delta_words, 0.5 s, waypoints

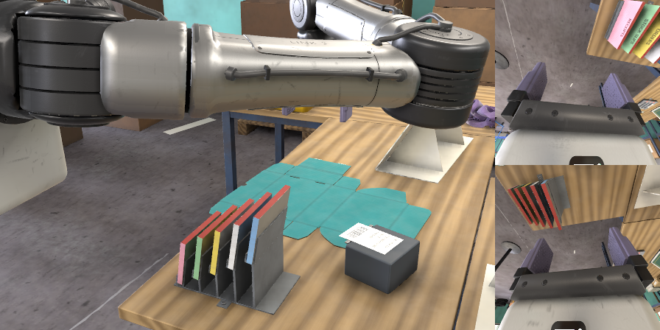R 110 290 906, 0 100 0, 89 0 -45, 94. L -300 315 1057, 0 100 0, 89 0 -45, 94. Base. Camera 1535, -1 40 92, 100 3 0

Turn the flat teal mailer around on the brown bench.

R right 0 L up 1 B526500497
